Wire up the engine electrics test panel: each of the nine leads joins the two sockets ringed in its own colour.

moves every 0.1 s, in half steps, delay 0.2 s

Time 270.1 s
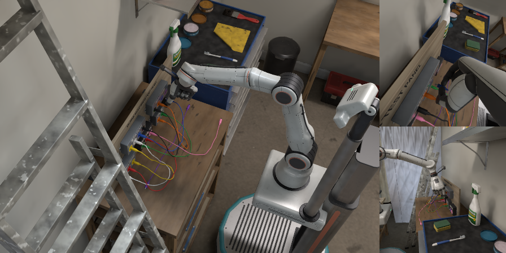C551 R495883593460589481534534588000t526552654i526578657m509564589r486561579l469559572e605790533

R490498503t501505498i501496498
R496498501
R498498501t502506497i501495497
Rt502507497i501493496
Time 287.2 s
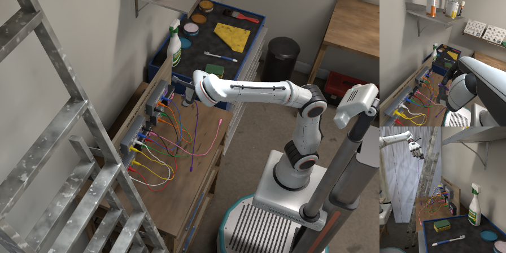C551 R512806528464593512529499596000t525555655i526580656m509564589r485561579l469560572e625783514

R532554570496504499500
R534554575496504499500
R534554577496504499500
R533558580497504499500
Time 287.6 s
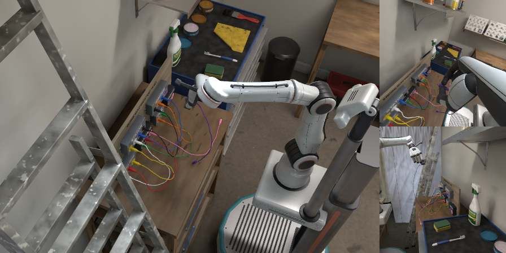C551 R517819540465593510531502595000t525555655i526580656m509564589r485561579l469560572e635782517

R533564580498504501500
R536570581498504501500
R536574583498506501500
R534578584497506499500
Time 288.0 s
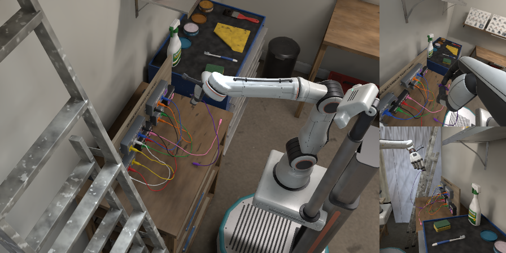C551 R524833556465593508533505594000t525555655i526580656m509564589r485561579l469560572e644782517

R532580584497504499500
R535580586498504501500
R534580584498504501500
R531582580498504501500
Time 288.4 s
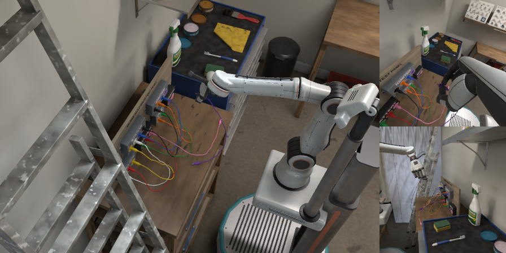C551 R530850574465593505535508593000t525555655i526580656m509564589r485561579l469560572e647782515

R526590576498504501500
R522596571498504501500
R513602561496502501500
R501606550496502501500
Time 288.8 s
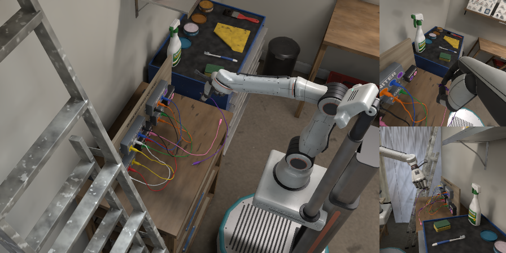C551 R537872592464593503537512592000t525555655i526580656m509564589r485561579l469560572e642782516

R491612538496502501500
R480614531497502503500
R463608530497500503500
R442598535498500501500
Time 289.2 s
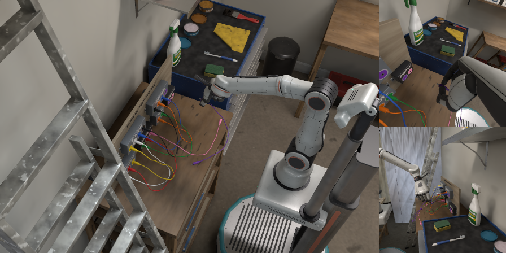C551 R535893600463593499537516591000t525555655i526580656m509564589r485561579l469560572e628783524

R424572538
R415546537
R428520531502500499500
R448506522
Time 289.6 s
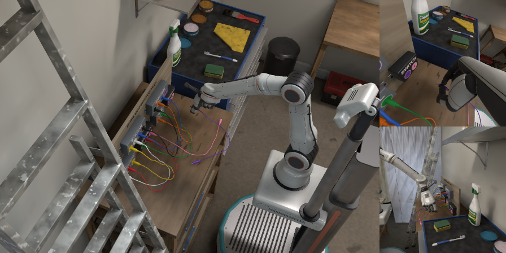C551 R522912607463593497537518591000t525555655i526580656m509564589r485561579l469560572e608789535

R471498513
R487498506
Rt500514493
Rt500510496i503486491m500501499l500500499
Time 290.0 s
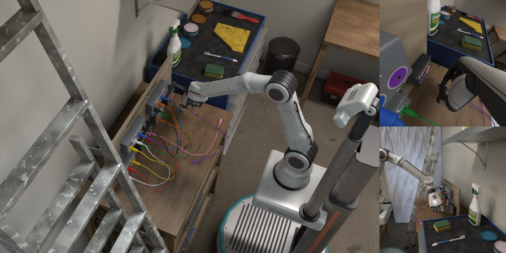C551 R512914612464593497538518591000t525555655i526580656m509564589r485561579l469560572e602793538

R500498500t499506498i502490494m500501498r500501499
Rt499505498i502491494m500501499
Rl501500500
Rl501500501
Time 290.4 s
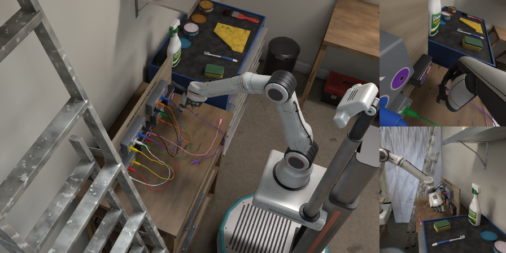C551 R511913612463593498537517591000t525554655i526580656m509565588r485562578l468560571e602793539

hold
hold
Rt499506498m500499501r500499500
hold
hold
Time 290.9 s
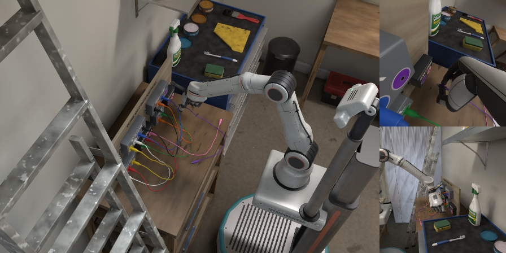C551 R511914612463593498537517591000t525554655i526580656m509565588r485562579l468560572e602793539

R483496505500498500500
R463494509
R460496512499498498500
R466496513t500507497i502490493
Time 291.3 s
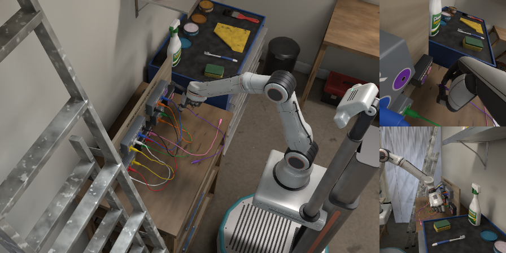C551 R508913613463593497537517591000t525554655i526580656m509564589r486561579l468560572e599794540

R476496510t500509496i502488492
R483498507t500511495i502486491
R487498506t500507498i502490494
R491498505t500506498i502491494
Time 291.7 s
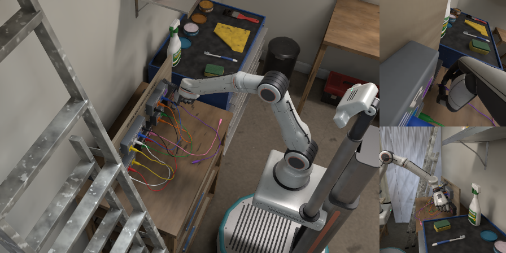C551 R501913615464593497536517592000t525554655i526580655m509564589r486561579l468560572e595797542

R496498501
Rt500508497i502489493
Rt501510496i503487492
Rt501512495i503486491
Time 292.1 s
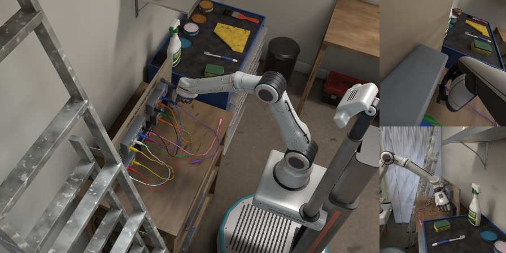C551 R500913616464593497536517592000t524554655i526580655m509564589r486561579l468560572e594798542

Rt502514494i504484490
R500496500t503519491i504480486
R498494501t504525486i503474480
R496490499t506526484
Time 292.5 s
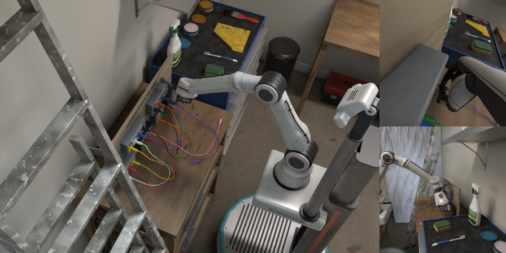C551 R500913616464593497537517591000t523555655i532580656m509564589r486561579l468560572e594798542

Rt507523488i503475483
R500496500t506518491i504478485m500501497r500502498l500501499
R500500500t505514494i503481488m500501498
R501504502t506517493i504479486r500501499l501500500
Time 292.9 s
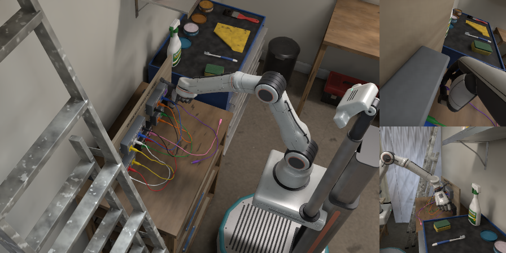C551 R499913616464593497536517592000t522556654i527581656m509564589r486561579l468560572e594798542

R501506504t506520490i505477484m500500501r500499500
Rt506523488i506475482m500499502r500499501
R499500503499500498500t506526486i506473480
R496498501498498494500t507527485i507472478
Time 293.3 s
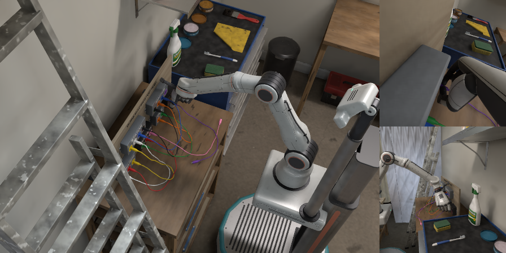C551 R499913616464593497536517592000t523555655i526580656m509564588r486562578l468560571e593798542

R496496501498498494500
R496496501496498495500
R495496504496498495500
R491496505
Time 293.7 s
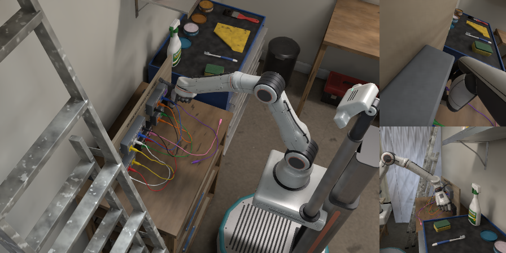C551 R499913616468594495536517592000t523555655i526580656m509564588r486562579l469560571e592799543

R485496507499500498500
R483496507
R483496507
Rt507528482i506473482
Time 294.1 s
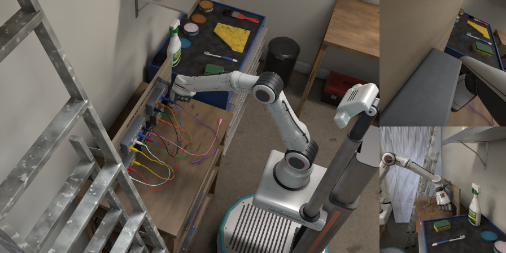C551 R498913616470595494536518591000t522555654i526580656m509564589r486562579l469560571e591801544

hold
hold
hold
R499498503t504515492i503485492
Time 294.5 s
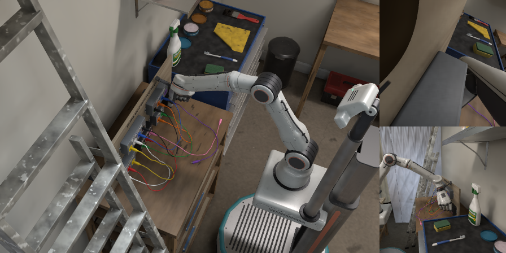C551 R497913617469595494537517591000t522556654i526581656m509564589r486562579l469560571e590801544

R503498501t501500500i500499500
R506498500t500499500i500501500
R510498497t500498500i500502500
R517502495501500504500t500498500i500503500
R523504493502502508500t500497500i500503500
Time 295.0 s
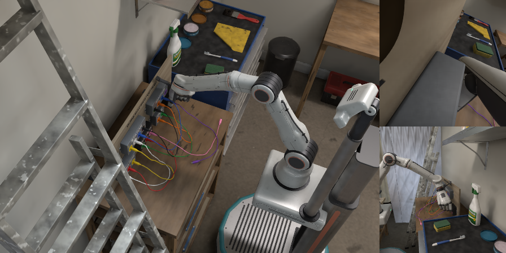C551 R498912616469595494536517592000t522554655i526582657m509564589r486562579l469560571e591800544

R527504492505504509500t500494500i499504500m500499506r500498505l501498505
R525504492505504509500t501493500m500499508l500498504
R515502495502504508500t502494500m499501510r500497510l500498506
R508500498t502498500m499500509r500500506l502496505
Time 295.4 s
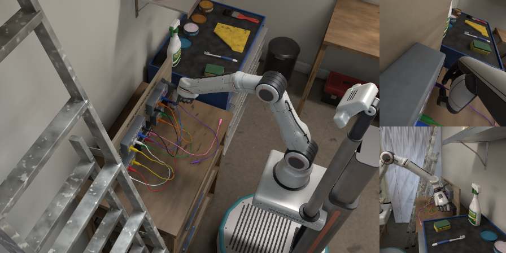C551 R502914615463593498537517591005t522548655i525586657m509563594r486560583l469558575e595797541

Rt501501500m500500503r499501505l502497505
Rm500500503r500500503l501498504
Rm500500503
Rr500499502l500500502
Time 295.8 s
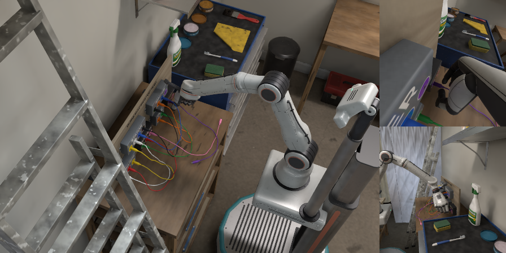C551 R503914615462592498538517591007t524546655i525587657m509563600r486560590l470555581e596796541

R502496499m500500503r500499502l501500502
R508490498m500500502l501501502
R516484497r500499502
R529478493l500501501
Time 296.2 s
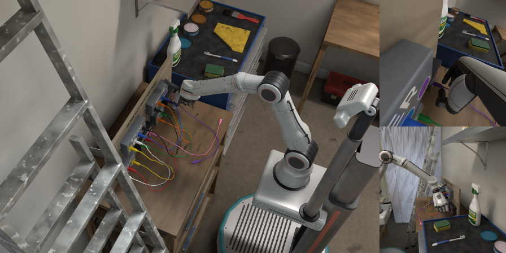C551 R503913615462592498538517591007t524547655i525587657m509562604r486558593l470555584e597796541

R542476487t500499500m500500501
R555476475
R565480459502498499500t500498500i500501500
R566484436503496497500
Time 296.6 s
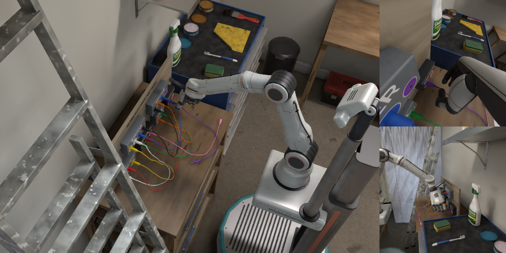C551 R512908612462592498538517591007t524546655i525587657m509562605r486557594l470556584e604791537

R563488413505496496500t501498500i500502500
R560494396505496496500
R557498386507494496500t500498500i499502499
R550504384507492496500
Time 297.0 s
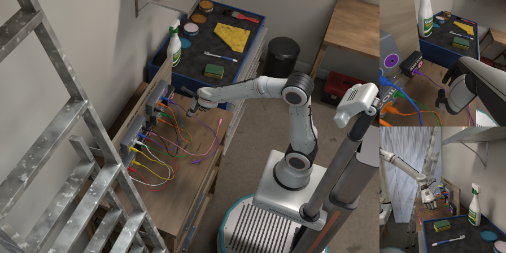C551 R525906594463593501535513593010t525544655i525589657m509562605r486557594l470556585e619785526

R545510381507490496500i500501500
R539518381505488494500t500499500i500501500
R534524381505486494500
R528530382505484496500
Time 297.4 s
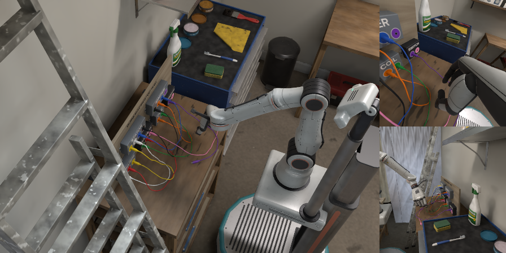C551 R535908569465593506530505595012t524543655i525590657m509562605r486557594l470556585e631782519

R522534388505484496500
R513540408501488497500
R503544430499492498500
R497540455497494499500
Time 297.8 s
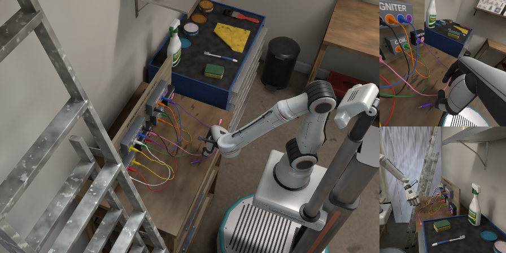C551 R540915546466594508521499598013t524542655i525591656m509562605r486557594l470556585e631782516

R492530475
R495514491
R499504498
hold
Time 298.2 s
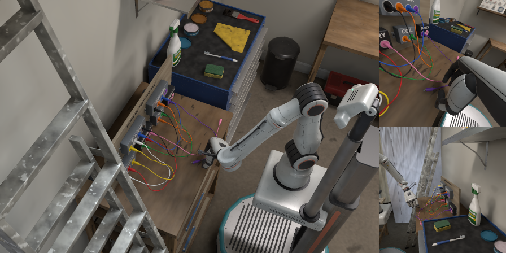C551 R539921539466594507519499598013t524542655i525591656m509562605r486557594l470556585e623783514

hold
R485508500
R468516499
R460526498
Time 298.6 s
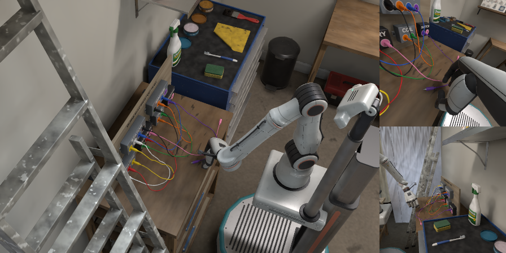C551 R538922539466594506518500598013t524542655i525591656m509562605r486557594l470556585e622784514

R460532500
R473532500
R490526501
R499514504
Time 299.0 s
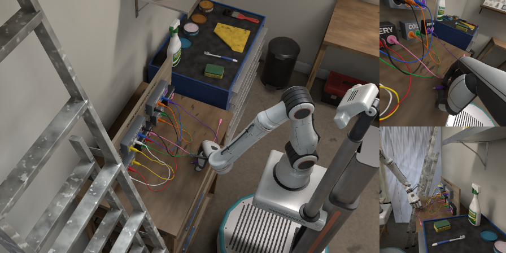C551 R530929539467594506518500598013t524542655i525591656m509562605r486557594l470556585e610787512

R500506506
R499500509
R499498509
R500498506
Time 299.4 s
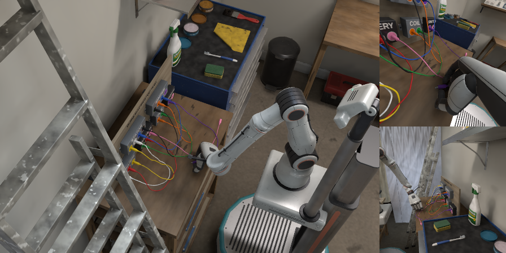C551 R529931540466594506518500598013t524542655i525591656m509562605r486557594l470556585e608788512

R501500502
R502506499
R502512499
R503512501
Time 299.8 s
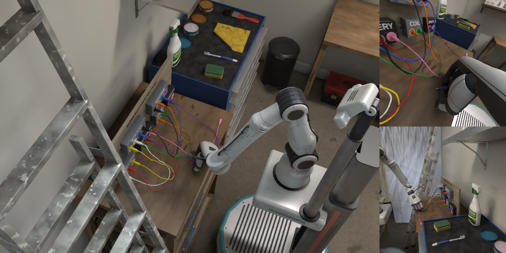C551 R529931541466594506518500598013t524542655i525591656m509562605r486557594l470556585e607788512

R503510501
R503510501t500504501i500496501
hold
hold
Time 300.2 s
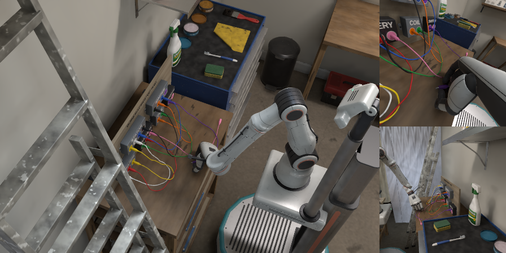C551 R529932540466594506518500598012t525543654i525590655m509562605r486557594l470556585e606788512

Rt499503501i500496501
Ri500496501
Ri500496501
Rt499503501i500496501
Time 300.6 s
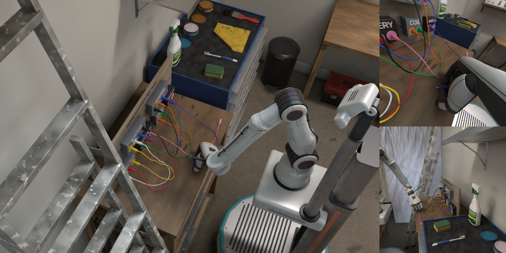C551 R529932540466594506518500598006t525546654i525585656m509562605r486557594l470556585e606788512

Ri500496501
Rt499503501i500496501
Rt499503501i501496501
Rt499501500i500499500
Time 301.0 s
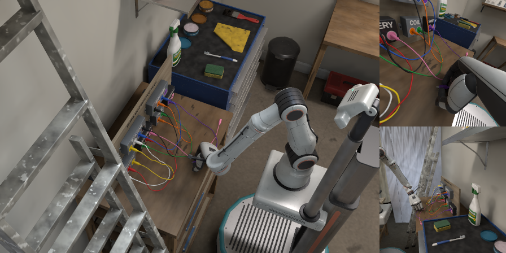C551 R529932540466594506518500598002t525548654i526581656m509562605r486557594l470556585e606788512

Rt500506498i501494497m500500497r500500497l500500497
Rt500510496i501490495m500499495r500500496l501500496
Rt500511496i502490495r500500496l501501496
Rm500500495r500500496l501501496
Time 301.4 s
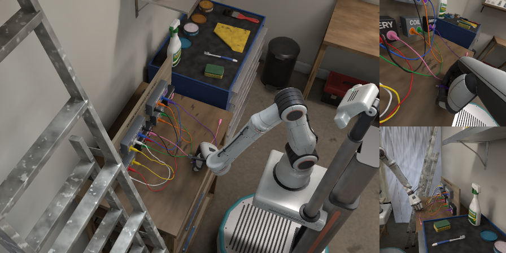C551 R529932540466594506518500598000t526550653i526578655m509562603r486557591l470556582e606788512

R503508503t500511497i502491496m500500495r500500496l501501496
Rr500501496
Rm500500496r500501496l500501497
Rt500511496m500500496r500501496l500501497
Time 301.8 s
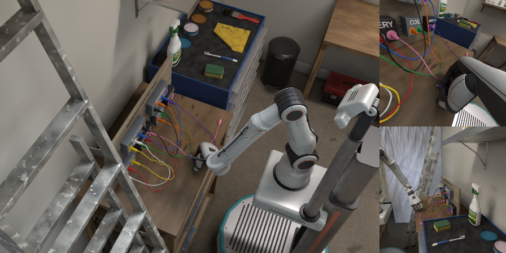C551 R529932540466594506518501598000t526551653i527577655m509562596r486558586l470557577e606788512

R503494503t500514494i502487493m500500496r500501496l500501497
R504470505t500515494m500501496r500501496l500501497
R505438515498504501500t500514494i501487494m500501497
R508412533494506502500t500509496i501491496m500501497r499501497l500501498
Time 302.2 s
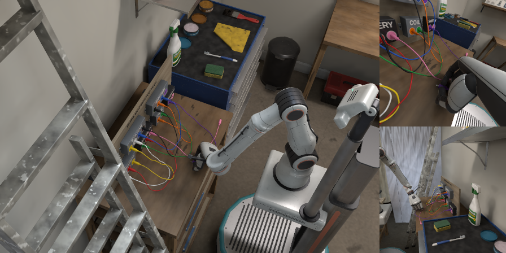C551 R529930541466594506518500598000t526552654i527577655m509562592r486559582l470558574e609787513

R511402557490508501500t500507497i501493497m500502498r499502498l500501499
R513402582486510502500t501509496i502491496
R511406597482512503500t501511495i502490494m500501500
R506410601483512505500t501513494i502488493r500501500
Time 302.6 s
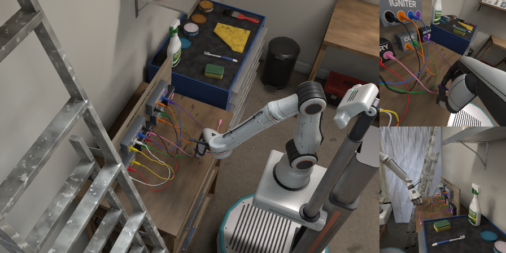C551 R531910552465594501524508597000t525552654i526577656m509564588r486560579l469560572e629782517

R493414607483512505500t501514493i502487492
R476424610483512505500t501516492i503485491
R457438612484510503500t501514493i503487492
R442452610486510502500t501515492i503485491
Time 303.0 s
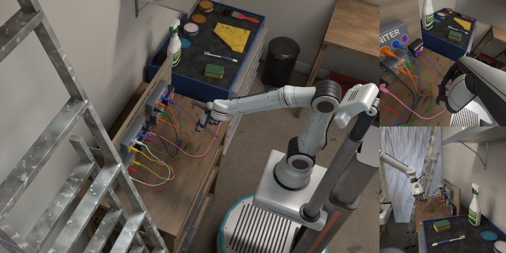C551 R528890577460591489532525591000t525552654i526577656m509564589r486561579l469560572e637782518

R430466599489508504500
R427480581490506503500
R438492557
R450498534501502502500
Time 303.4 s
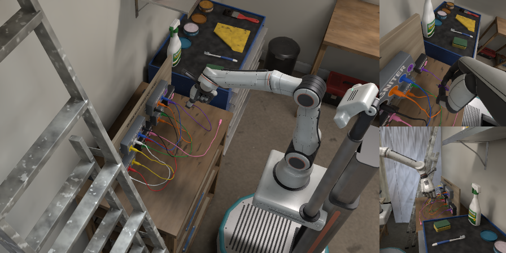C551 R515883594459589482535534587000t525552654i526577656m509564589r486561579l469560572e620784527

R467500514
R482500503
R494500500t501514494i502487493
Rt501509496i502491495m500500499r499501499
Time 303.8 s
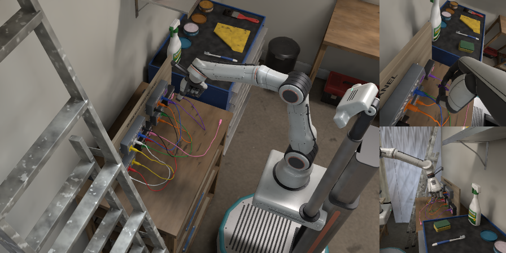C551 R507883600459589482536534587000t525552654i526577656m509564589r486561579l469560572e613787532

Rt500506497i501493496
R502498499
R502498499
Rm500500501
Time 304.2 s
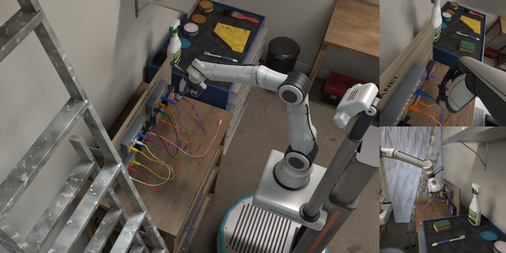C551 R507883600458589482536534587000t525552654i526577657m509564588r485561579l469560572e613787532

hold
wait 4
R483498507497502499500
R464498513497502497500
R457498517497502497500t501508497
